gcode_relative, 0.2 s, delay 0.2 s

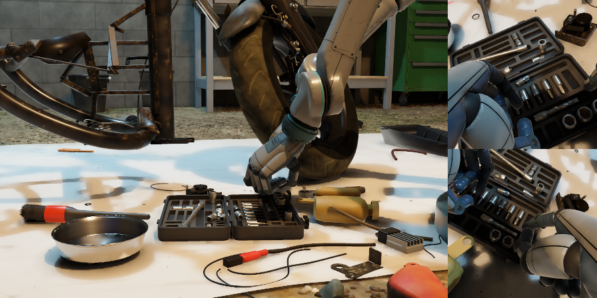R 542 70 79, -36 6 -93, 80 53 -28, 0, tips 32 78 94, 29 110 116, 5 29 74, -8 26 69, -19 28 64. L 535 188 61, 3 -41 -91, -81 -54 22, 2, tips 18 -33 104, 18 -63 104, 6 -36 87, -9 -31 78, -18 -33 71. Camera 127 1023 294, 52 -84 -16, -85 -53 0

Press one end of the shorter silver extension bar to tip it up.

T1 G91 G1 X0.0 Y0.1 Z-8.8
T2 G91 G1 X0.1 Y0.0 Z-8.9 A0.0 B0.0 C0.0 S2.2
